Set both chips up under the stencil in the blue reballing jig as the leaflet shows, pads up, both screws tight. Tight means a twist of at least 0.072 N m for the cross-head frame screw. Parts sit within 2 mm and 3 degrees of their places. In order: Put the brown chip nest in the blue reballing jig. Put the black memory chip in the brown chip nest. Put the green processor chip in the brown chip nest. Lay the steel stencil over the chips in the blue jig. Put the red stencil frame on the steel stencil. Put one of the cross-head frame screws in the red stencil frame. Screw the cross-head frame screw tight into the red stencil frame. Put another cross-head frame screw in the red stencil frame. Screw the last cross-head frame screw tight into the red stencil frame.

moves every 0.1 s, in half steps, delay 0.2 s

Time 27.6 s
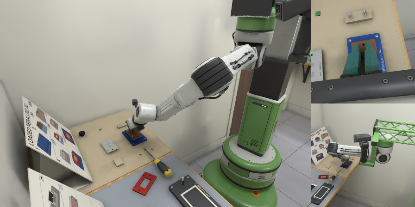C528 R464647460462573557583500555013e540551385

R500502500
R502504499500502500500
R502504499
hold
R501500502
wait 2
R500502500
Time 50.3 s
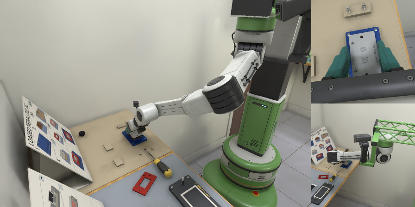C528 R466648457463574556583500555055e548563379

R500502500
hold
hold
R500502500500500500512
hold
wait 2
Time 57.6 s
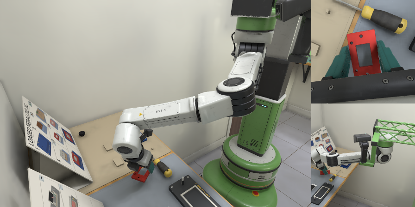C528 R484644392515591539594500465055e556560374

R475494594500466500500
R476494596500464500500
R476494596500464500500
R475494594501466502500
R475494594501466502500
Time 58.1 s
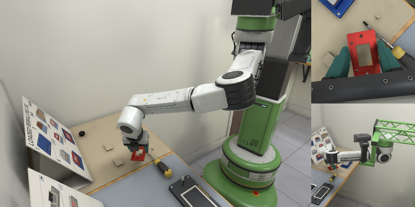C528 R478642418502591542600499496055e554556375

R475494594502464499500
R475492592502464499500
R474494590500464500500
R475500585500464500500
R479504576501466502500
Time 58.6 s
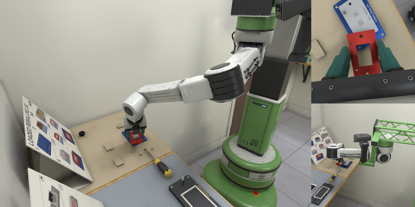C528 R471641443488591540596500529055e545551380

R484510556501470502500
R490514538500474500500
R495516520500480500500
R498514509500486500500
R499508502
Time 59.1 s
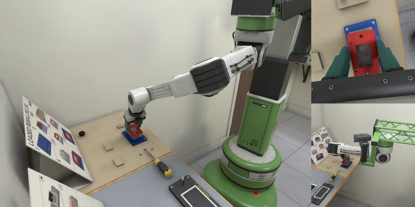C528 R467644456478591536585500552055e538551386

hold
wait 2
R500500500
R499502502
R497504505
R497504503
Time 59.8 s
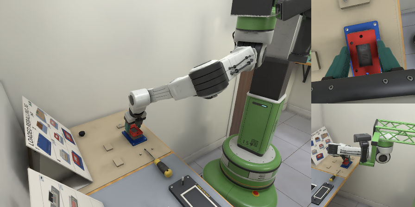C528 R466645457477591535584500555055e538552386

R499506502
R499508502
R501508502
R500508500
R500508500
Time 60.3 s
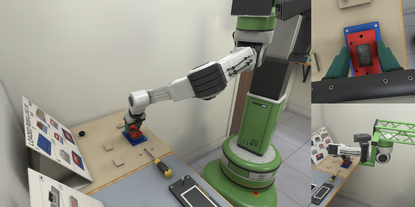C528 R466647458477591535584500555055e537554387

R500508500
R500506500
hold
hold
R500500500
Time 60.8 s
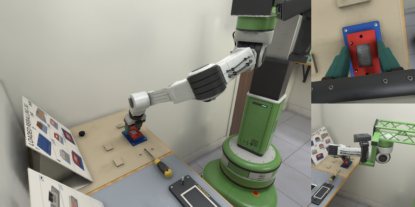C528 R466649458477591535584500554055e537555387

hold
hold
hold
hold
hold
hold
hold
R500500500500500500512
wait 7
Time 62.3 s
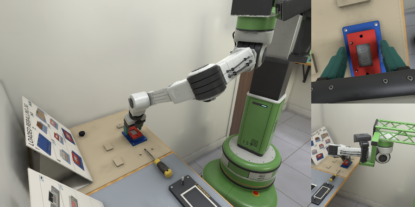C528 R466649457477591535584500554067e537555387

R500494500
R500486500500498500500
R499476502498496501500
R496470509498490499460
R489470522494478493460
R482474532489464489460
R475484546485450483500
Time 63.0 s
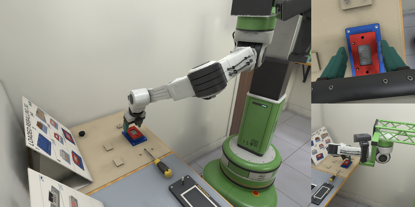C528 R465644459476591533580500560067e536552388

R471494555484438479500
R469498562486432477500
R472500564487430476500
R475506561489434476466
R481514551494440477500
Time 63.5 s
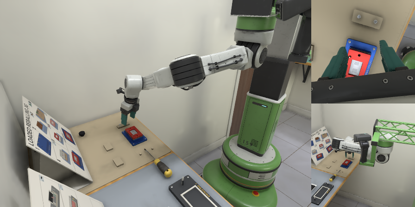C528 R458641472483598509539498592055e519552409

R487522537497452480500
R492528523498464486500
R497526511498478492500
R499520504499488496500
R500510500
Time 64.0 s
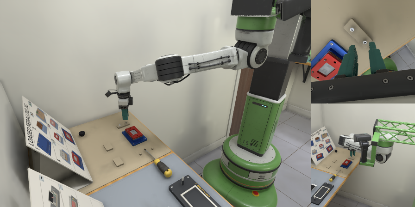C528 R454647483499600500494500600026e511557426

hold
hold
hold
R500506500500500500492
R500512500
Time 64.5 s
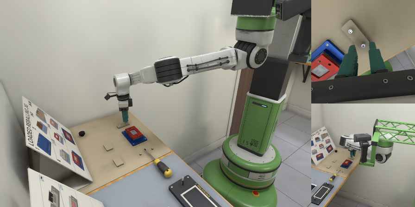C528 R454649483500600500491500600026e511558427

R501516502
R501516502
R500514500
R500510500
hold
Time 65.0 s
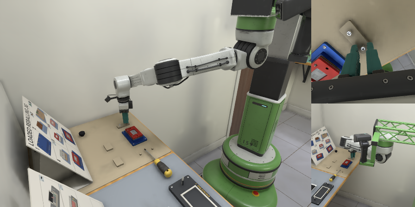C528 R454653483500600500491500600018e511561427

hold
R500498500500500500482
hold
hold
R500500500
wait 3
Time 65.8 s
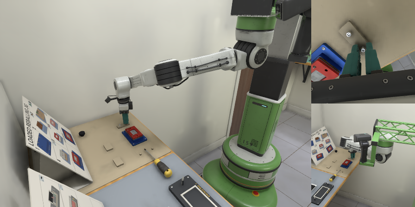C528 R454653483500600500491500600008e511561428

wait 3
R500494500
R500486500
R502474499
R501464498500496500500
R503462489500484500500
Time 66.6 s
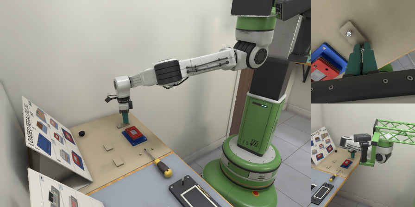C528 R454651483500600500491500600007e511560427

R509466479499472498500e508466477
R515472469500456500500e509468471
R518478460500444500500e516480458
R521486453502434499500
R520490451500428500500
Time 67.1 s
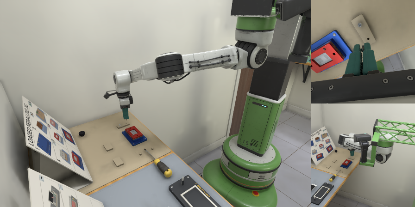C528 R456643478499600500465500594007e513552420

R521496453499428498500
R520498457499432498500
R515506465500442500500
R510514477500454500500
R507516488500470500500
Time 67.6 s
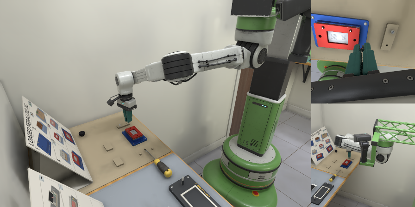C528 R461641466500600500416500554007e519550409

R503514495500482500500
R501508498
hold
hold
hold
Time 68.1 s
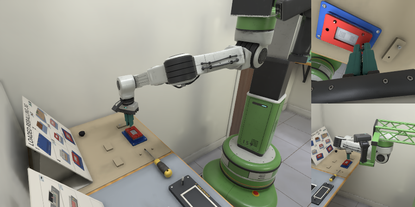C528 R462644463500600500407500536007e519552408

R498502501
R498506501
R500508500
R500508500
R501510502
R501512502
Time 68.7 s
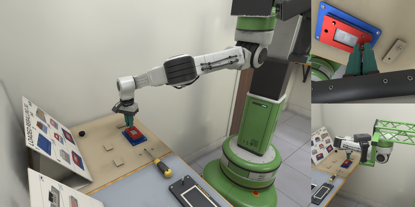C528 R462646463500600500407500536007e519553408

R500510500
R500510500
R500508500
R500500500
hold
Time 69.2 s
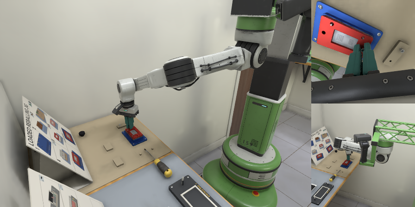C528 R462648463500600500407500536008e519554409

hold
hold
hold
hold
R500500500500544500500
R500500500500588500500
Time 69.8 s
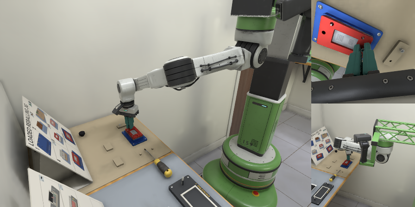C528 R462648463500600500407500536007e519554409

R500500500500606500500
R500500500500608500500
R500500500500608500500
R500500500500606500500
R500500500500606500500
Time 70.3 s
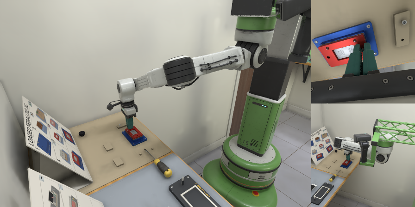C528 R462648463500600500473500596008e519554409

R500500500500608500500
R500500500500608500500
R500500500501608502500
R500500500501608502500
R500500500500608500500
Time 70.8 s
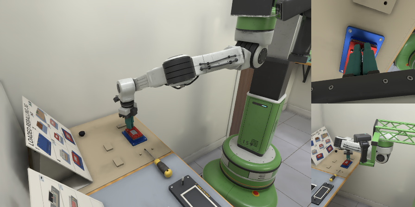C528 R462648463500600500566500575008e519553409

R500500500500608500500
R500500500500608500500
R500500500500608500500
R500500500498606501500
R500500500498606501500
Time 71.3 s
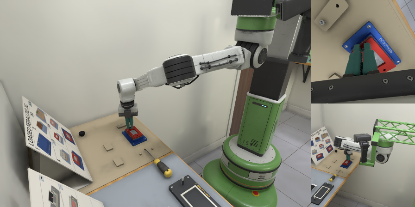C528 R462648463500600500599500484007e519553409

R500500500500608500500
R500500500500608500500
R499500498500608500500
R500500500500608500500
R500500500500608500500
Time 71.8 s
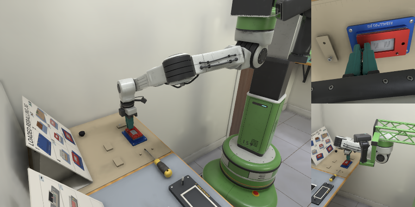C528 R462648463500600500540500408007e518552410

R500500500500608500500
R500500500500608500500
R498500501500608500500
R500500500500600500510
R500500500501562502506
